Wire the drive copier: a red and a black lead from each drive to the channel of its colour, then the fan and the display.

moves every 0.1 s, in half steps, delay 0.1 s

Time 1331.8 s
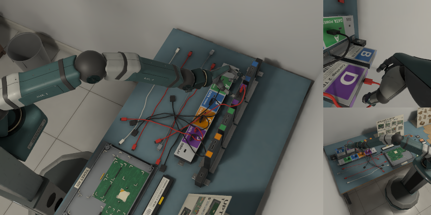C563 R550811425575555464549490587040t515509624i515586625m506544574e429730400

Rt500512500i500488500
Rt500509500i500488500
Rt500508500i500488500
Rt500501500i500498500
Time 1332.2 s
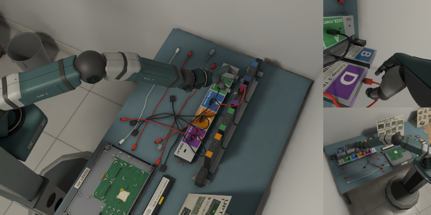C563 R550811425575555464549490587020t515522625i515572626m506544574e429730400

Rt501510498i501488498m500500499
Rt500502500i500496500m501500500
Rt500503500
Rt500512497i501488497m500500499
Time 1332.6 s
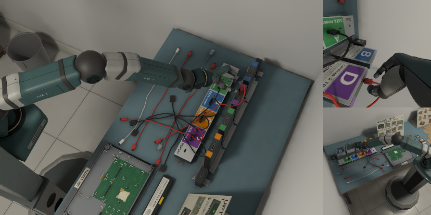C563 R550811425575555464549490587012t515527624i516566625m507544574e429730400

Rt500501500i499500500m500500501
hold
hold
hold
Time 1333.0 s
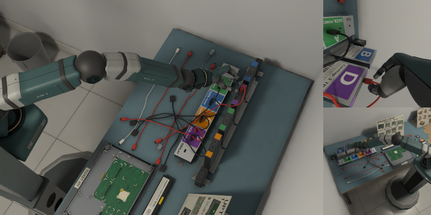C563 R550811425575555464549490587010t515529624i515564625m507544575e429730400

R507502503494498509500i500501500
R512506504486496516500
R512506504484494519500
R508504502485494521500
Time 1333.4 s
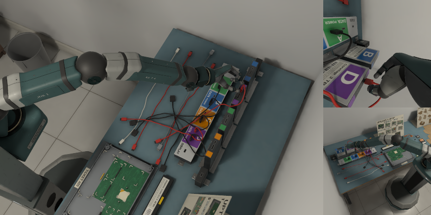C563 R552813426571559461547502588011t515528624i515565625m507544575e430733400

R509504499487496517500
R509508495489496513500
hold
R502502499
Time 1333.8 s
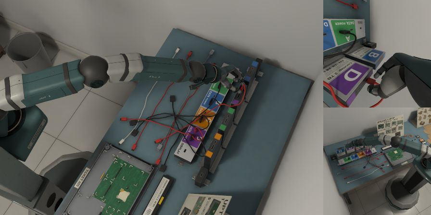C563 R553814425566562458544513589011t515528624i515565625m507544575e430738400

hold
Rt500504500i500495500
hold
Rt500504500
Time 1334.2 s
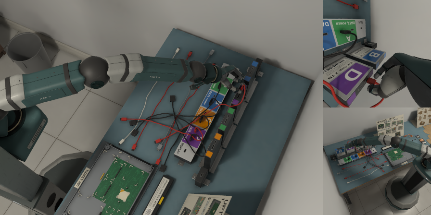C563 R553814425566562458544513589007t515530624i515562625m507544575e430738400

Rt500504500i501495500
Rt500504500i501495500
Rt500501500i501495500
Rt500503499i500496499m500500499
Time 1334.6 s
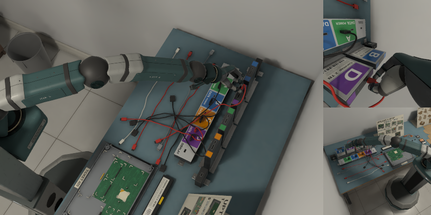C563 R553814425566562459544513589003t515532625i516559626m507544575e430738400

Rt501510497i502490496m500500497
Rt502517494i503484493
Rt502518494i503484493m500500497
Rt501518494i502483493m500500497
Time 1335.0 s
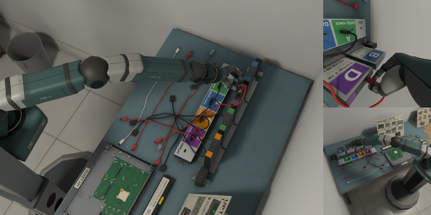C563 R553814425566562459544513589001t516534624i517557625m507544572e430738400

Rm500500497
Rt502518494m500500497
Rm500500497
hold
Rm500500497
hold
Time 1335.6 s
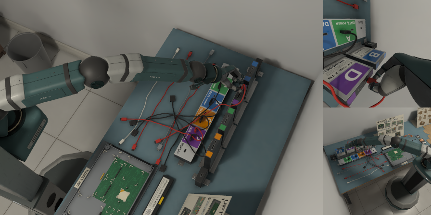C563 R553814425566562459544513589001t515534624i516557625m507544566e430738400

Rm500500497
hold
Rm500501497
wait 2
R500496500t503525490i504476489
R500494500t504527489i505475488
R501490502i505474488
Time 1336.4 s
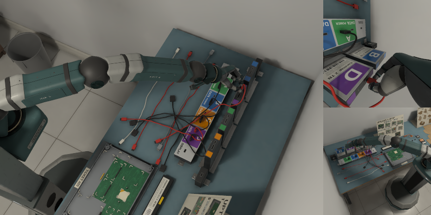C563 R553814425566562458544513589002t515534624i517557625m507545563e430737400

R501486502i504474487
R501484502
R501486502
R500490500
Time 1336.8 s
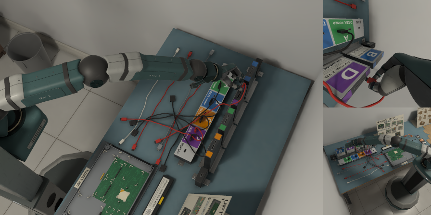C563 R554811425566562459544513589001t516534624i516557625m507545562e430736400

hold
hold
R500500500
R497500499
R481498500501500497500
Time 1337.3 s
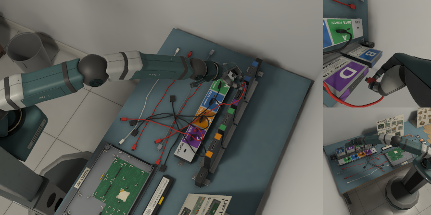C563 R553810425566562459544513589001t516534624i516557625m507545562e430735400

R461496498501498495500
R438494494500498493500
R419494491500498493500
R404496488500496493500
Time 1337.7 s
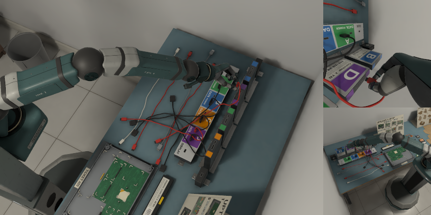C563 R544809425570560460543510590001t516534624i516557625m507545562e426719400

R398500490500496496500
R395508493499496498500
R398516499500496500500
R410532510500494500500
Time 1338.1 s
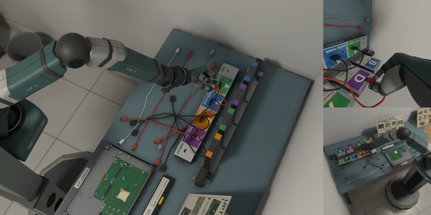C563 R522810423573557462541509591001t516534624i516557625m507545562e420704401

R425546522500492500500
R445554529499492503500
R461548528499494503500
R472538524500494500500
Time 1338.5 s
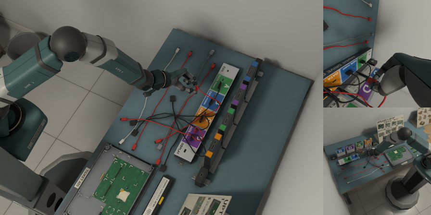C563 R508819428574557466536509593001t516534624i516557625m507545562e420706405

R478528518500496500500
R487516510t504527488
hold
hold
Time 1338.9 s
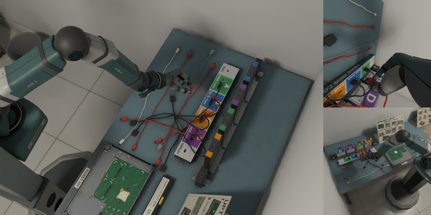C563 R504824431575557468534509594001t516535624i516557625m507545562e420709407

hold
B496500500
B485500500
B473500500
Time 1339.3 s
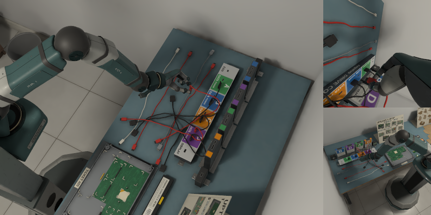C563 R503824431575557468534509594001t516535624i516557625m507545562e419709404

B469500500
B478500500
hold
hold
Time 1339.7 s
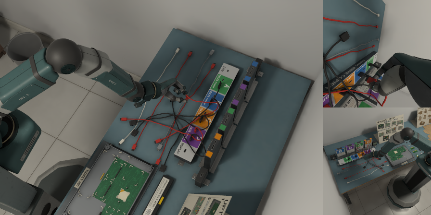C563 R499823420575557468534508594001t516535624i516557625m507545562e416709396

hold
hold
hold
hold
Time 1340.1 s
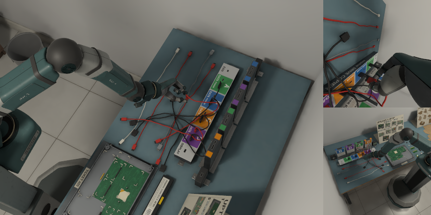C563 R499824421575557468534509594001t516535624i516557625m507545562e416709396

hold
hold
hold
R520528514500500500500
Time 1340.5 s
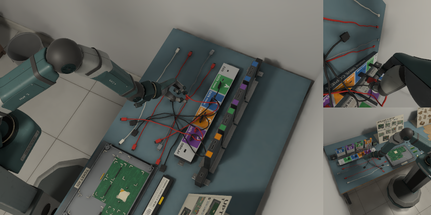C563 R500824421575557468534509594001t516535624i516557625m507545562e416709396

R540556523
R552566513
R555558495500504500500
R552544478501506502500
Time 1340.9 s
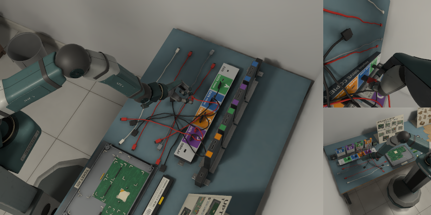C563 R508835423575558467534509594001t516535624i516557625m507545562e421723397

R547530469501508502500
R537520473500506500500
R528514476500504500500
R515506486t503527488i506473487
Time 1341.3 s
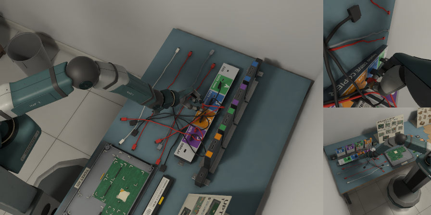C563 R517841417573558464539509592001t516535624i516557625m507545562e424731394

R504502495502502499500
hold
R500500500500500500500
hold
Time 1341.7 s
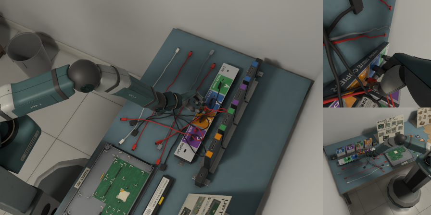C563 R519841416573558463540508591001t515535624i516557625m507545562e424732394

hold
hold
hold
hold
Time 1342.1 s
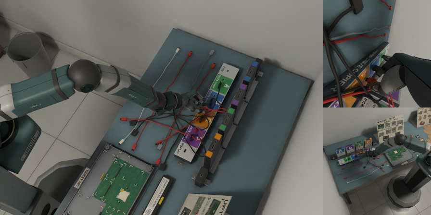C563 R519841416572558463540509591001t515535624i516557625m507545562e424732394

hold
hold
hold
hold
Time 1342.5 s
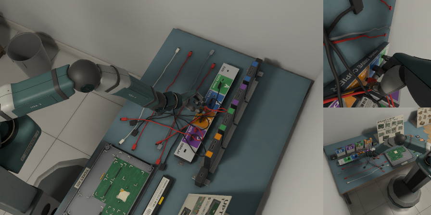C563 R519841416572558463540509591001t515535624i516557625m507545562e424732394

hold
hold
hold
R500500500502502503500
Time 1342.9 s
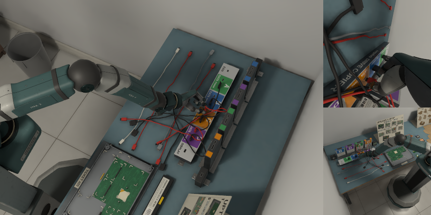C563 R519841416572558463540509591001t515535624i516557625m507545562e424732394

R502500499502504508500
R502500499502504508500
R502502499501502506500
hold
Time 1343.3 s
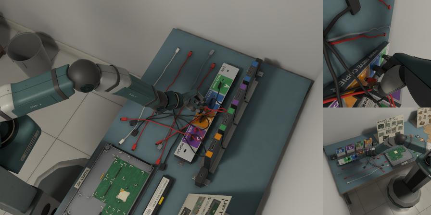C563 R519842416569562463541509591001t515535624i516557625m507545562e424731394

hold
hold
R498500501501502502500
R498500501502502503500
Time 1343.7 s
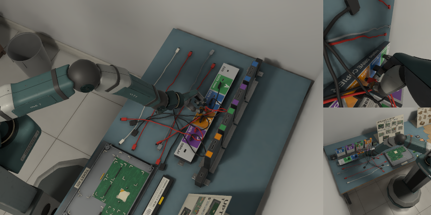C563 R519842416568563462541509591001t515535624i516557625m507545562e424731394

R498498501502502503500
R500500500502502503500
hold
R500502500
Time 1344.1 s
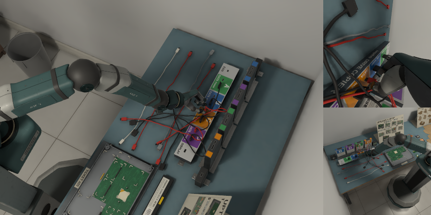C563 R519842416566565462542509590001t515535624i516557625m507545562e424731394

hold
R499502503
hold
R500502500
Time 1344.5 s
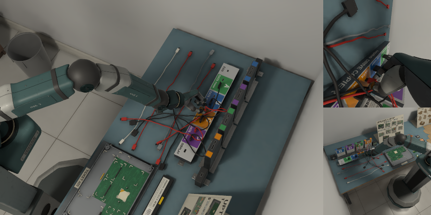C563 R518842416566565463542509590001t515535624i516557625m507545562e424731394

hold
hold
R500500500502502499500
R500500500505502497500
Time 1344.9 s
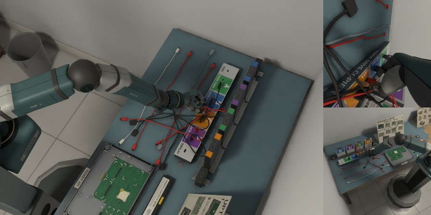C563 R519842416566565463542509590001t514535624i516557625m507545562e424731394

R500500500505504497500
R500500500505504497500
R500502500507504496500
R500502500507504496500
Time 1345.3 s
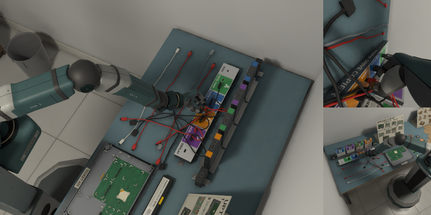C563 R519842416567565464545504589001t514535624i516557625m507545562e424732394

R499502498
R499504498503502498500
hold
hold
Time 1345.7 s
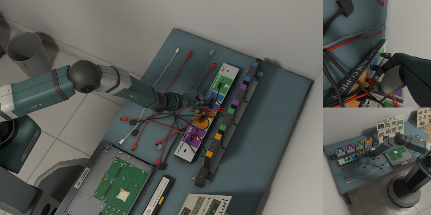C563 R518842416568565465546500589001t513535624i516558625m507545562e425733393

hold
R499504498503502498500
R497504499509504495500
R497506499512506493500
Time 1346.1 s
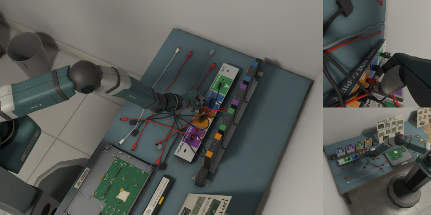C563 R518843416568564466548496588001t513535623i516558625m507545562e425733393

R498506497513506494500
R498506497508504498500
hold
R500506500500500500500
